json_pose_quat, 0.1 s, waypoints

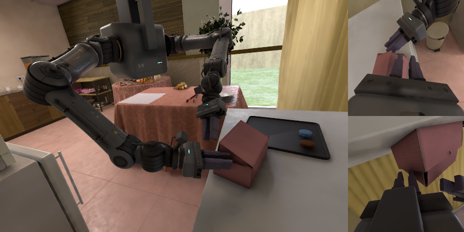R 638 -241 886, 75 64 -16, -62 77 14, 16. L 558 -189 917, 34 -67 -66, -90 -3 -44, 20. Base. Camera 800 -592 1184, -65 66 -37, 74 67 -11
{"right": {"position": [0.638, -0.241, 0.886], "rotation": [0.590, -0.210, 0.733, 0.265], "gripper": 0.016}, "left": {"position": [0.558, -0.189, 0.917], "rotation": [0.100, 0.593, -0.690, 0.402], "gripper": 0.020}, "base": [0.000, 0.000, 0.000]}

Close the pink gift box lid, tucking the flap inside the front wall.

{"right": {"position": [0.638, -0.241, 0.884], "rotation": [0.588, -0.211, 0.735, 0.264]}, "left": {"position": [0.569, -0.187, 0.936], "rotation": [0.081, 0.582, -0.694, 0.416], "gripper": 0.040}}
